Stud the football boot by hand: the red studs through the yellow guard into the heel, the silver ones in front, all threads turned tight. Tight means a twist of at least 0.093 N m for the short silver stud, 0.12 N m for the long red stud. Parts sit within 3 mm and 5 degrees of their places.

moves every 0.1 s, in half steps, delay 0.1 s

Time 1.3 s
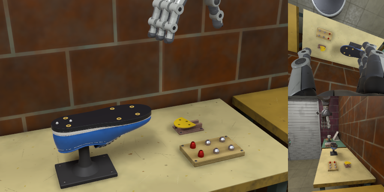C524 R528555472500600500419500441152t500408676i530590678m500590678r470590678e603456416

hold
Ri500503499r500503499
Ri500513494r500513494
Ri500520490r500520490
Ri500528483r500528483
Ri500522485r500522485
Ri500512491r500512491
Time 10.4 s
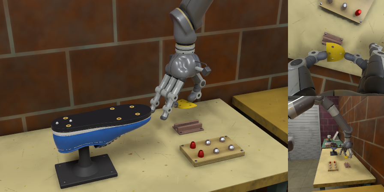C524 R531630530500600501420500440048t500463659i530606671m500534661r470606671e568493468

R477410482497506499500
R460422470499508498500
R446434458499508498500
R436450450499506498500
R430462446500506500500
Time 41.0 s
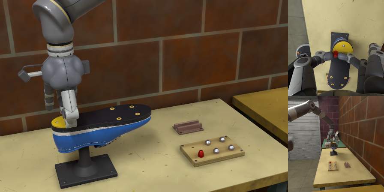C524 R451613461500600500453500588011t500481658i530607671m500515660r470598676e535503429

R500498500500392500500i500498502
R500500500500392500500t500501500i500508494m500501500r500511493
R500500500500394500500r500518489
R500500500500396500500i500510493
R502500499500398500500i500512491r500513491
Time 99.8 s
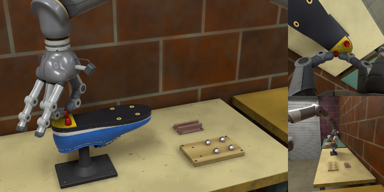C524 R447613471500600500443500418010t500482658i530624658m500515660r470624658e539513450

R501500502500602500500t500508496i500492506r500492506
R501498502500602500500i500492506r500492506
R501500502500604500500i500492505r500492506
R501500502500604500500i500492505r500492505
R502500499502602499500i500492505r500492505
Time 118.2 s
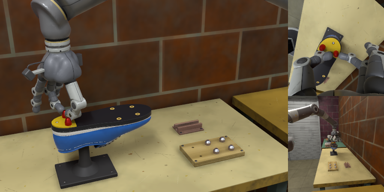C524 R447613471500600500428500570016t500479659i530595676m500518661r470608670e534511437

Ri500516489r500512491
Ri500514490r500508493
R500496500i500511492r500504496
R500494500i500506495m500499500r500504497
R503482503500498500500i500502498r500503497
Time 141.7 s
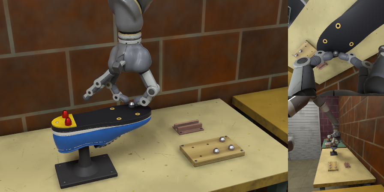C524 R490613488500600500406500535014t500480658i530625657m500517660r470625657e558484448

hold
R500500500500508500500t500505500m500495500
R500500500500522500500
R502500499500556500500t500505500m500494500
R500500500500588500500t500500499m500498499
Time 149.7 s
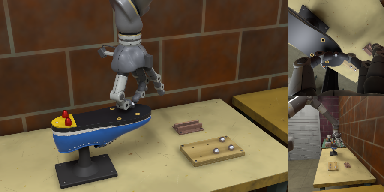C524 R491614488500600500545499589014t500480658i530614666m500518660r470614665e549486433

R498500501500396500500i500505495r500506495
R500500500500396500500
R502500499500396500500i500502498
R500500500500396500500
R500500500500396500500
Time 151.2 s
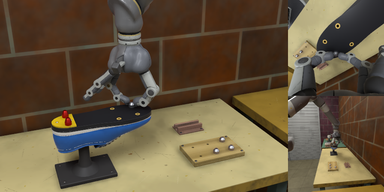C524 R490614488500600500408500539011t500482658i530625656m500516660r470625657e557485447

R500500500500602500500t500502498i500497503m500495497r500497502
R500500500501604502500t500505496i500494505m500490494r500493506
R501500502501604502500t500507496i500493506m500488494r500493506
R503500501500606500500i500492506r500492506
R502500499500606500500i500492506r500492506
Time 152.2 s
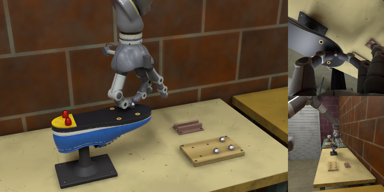C524 R491614488499600500573501569010t500482659i530608669m500515660r470607670e547487431

R500500500499606498500i500492504m500488493r500492504
R500500500502604499500i500492504
R502500499502604499500
R501500497500598500500i500496502r500497501
R501500502500560500500
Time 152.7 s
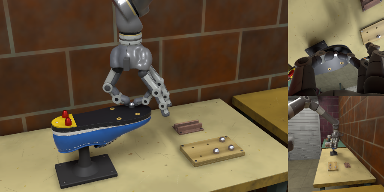C524 R491614488500600500597500475010t500482659i530597675m500515660r470597675e541492421

R501500502500520500500
hold
hold
R503500501500492500500t500504498m500494497
R503500501500480500500t500501500m500499500
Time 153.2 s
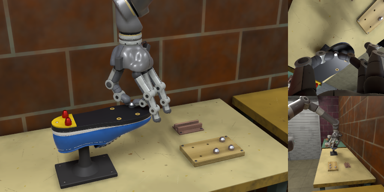C524 R491614488500600500587500450010t500482659i530595676m500515660r470595676e539494418

R503500501500446500500t500498500m500502500
R501502502500410500500t500497500m500503500
R500502500500396500500
R500498500500394500500t500499500i500505497r500505497
R500498500500394500500i500514492r500514493
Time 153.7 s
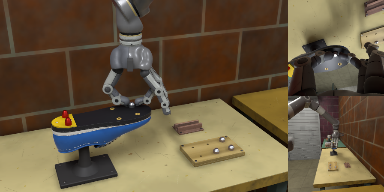C524 R491614488500600500600500499013t500480659i530595676m500517660r470595676e543490424

R499498503500396500500t500501499i500517491r500517491
R500500500500396500500i500516490r500520487
R500500500500394500500i500513491r500515489
R500500500500394500500i500512491r500511491
R498500501498396501500r500507495
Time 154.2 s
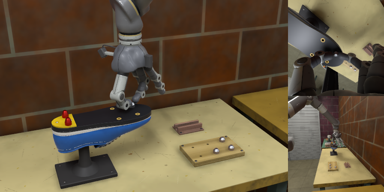C524 R491614488500600500554500584015t500480658i530613666m500518660r470615665e549486434

R498498501498396501500i500506495
R500498500500396500500i500502498
R502500499500396500500
R500500500500396500500
R500500500500396500500
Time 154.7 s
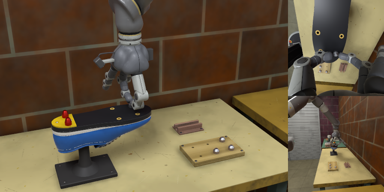C524 R491614488500600500447500585014t500480658i530624657m500518660r470624657e555485443

R500500500500404500500
R500500500500442500500
R500500500500480500500
hold
hold
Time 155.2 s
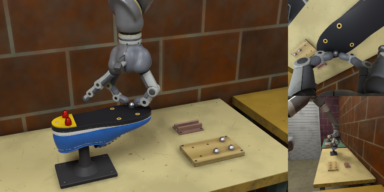C524 R490614488500600500406500534014t500480658i530624657m500518660r470624657e558484448

R500500500500510500500t500504500m500495500
R500500500500522500500t500505500
R500500500500552500500m500495500
R500500500500582500500t500500499m500498499
R500502500500596500500t500506495i500497503m500488492r500497502
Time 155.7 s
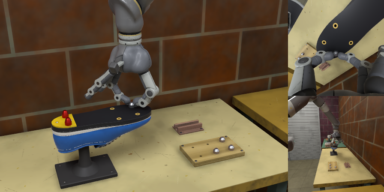C524 R491614488500600500415500552010t500482659i530624657m500515661r470624657e557484447

R500500500500598500500t500513491i500493506m500478485r500494505
R502500499500596500500t500518488i500493506m500471479r500493506
R502500499500596500500i500492506r500492506
R502500499500598500500t500519488i500492506r500492506
R502500499500598500500i500492506m500470480r500492506
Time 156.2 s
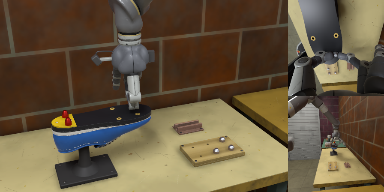C524 R490614488500600500491500600010t500482658i530617663m500515660r470617663e552485439

R502500499500598500500i500492505m500471480r500492505
R502500499500592500500t500519487i500492505r500492505
R501502497500556500500i500492505r500492505
R500500500500520500500i500492505r500492505
R500500500
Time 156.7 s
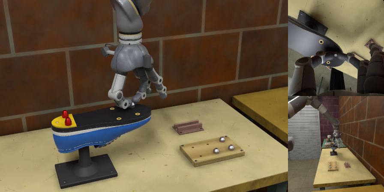C524 R491614488500600499564500577009t500482659i530606671m500515661r470606671e548487432

hold
R500500500503506501500
R500500500502532499500
R500500500500558500500
R500502500500570500500
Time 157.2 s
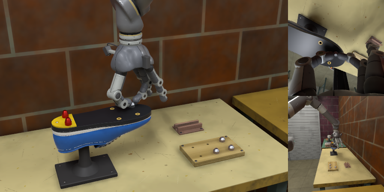C524 R491614488500600500573500568009t500482659i530600675m500515661r470599675e547487431

R501502497500572500500
R500502500500572500500
R500502500500568500500
R500500500500542500500
hold
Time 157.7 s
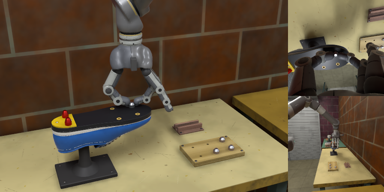C524 R491614488500600500600500509009t500482659i530600675m500515661r470599675e543490425

hold
Rt500515490m500477485
R500500500500502500500t500505497m500491496
Rt500499500m500501500
Rt500498500m500502500
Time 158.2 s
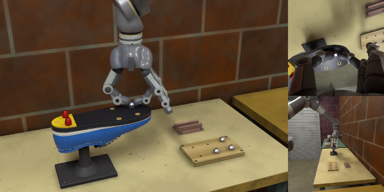C524 R491614488500600500600500503009t500482659i530600675m500515661r470599675e543490424

Rt500496500m500504500
Rt500494500i500503498m500506500r500503498
Rt500495499i500514491r500514492
Rt500498499i500515490m500503499r500519487
Ri500516489r500517488
Ri500513490r500510492
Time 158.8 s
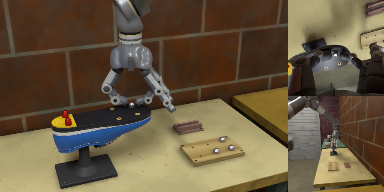C524 R491614488500600500600500502020t500477659i530607670m500520661r470608670e543490424

Ri500510492
R500498500r500509493
R500492500500498500500i500503497r500505496
R504478500500486500500r500504497
R515468500500470500500i500501499
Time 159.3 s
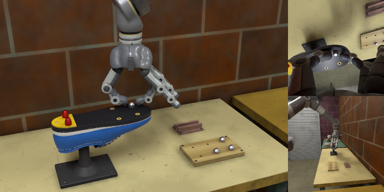C524 R491613488500600500600500503021t500477658i530623658m500521660r470623659e543490424

R551480501500456500500
R588500500500444500500
R603514500500440500500r500501499
R606520501500440500500
R603524500499440498500
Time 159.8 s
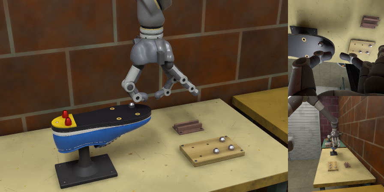C524 R507610488499600500589501545021t500477658i530624657m500521660r470624658e554479427

R603526500499440498500
R601534501500440500500
R597542501500440500500
R589554502501440497500
R581566501501440497500
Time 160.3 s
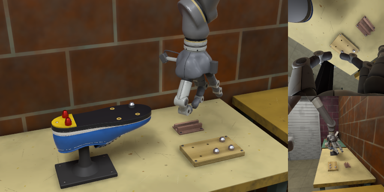C524 R535619488499600500549500587021t500477658i530624657m500521660r470623658e568472437

R565578499500440500500
R550586500500440500500
R531578501500440500500
R515564500500442500500
R506544499500458500500
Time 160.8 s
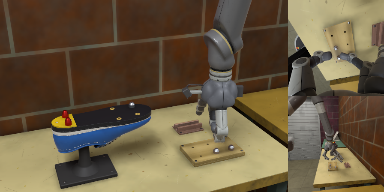C524 R551640487500600500492500600021t500477658i530624657m500521660r470623658e570480456

R502528499500474500500
R500512500500488500500
R500504500
hold
hold
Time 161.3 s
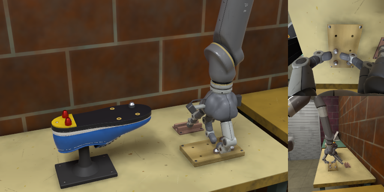C524 R552648487500600500469500595021t500477658i530624657m500521660r470623658e570485462

hold
R500502500
R500506500
R500514500
R501518502
R501516502
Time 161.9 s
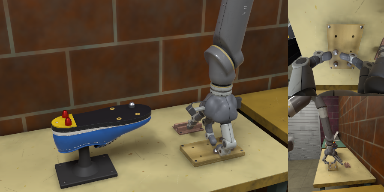C524 R552650487500600500469500595021t500477658i530624657m500521660r470623658e569486463

R502510499
R502506499
hold
hold
R500500500
hold
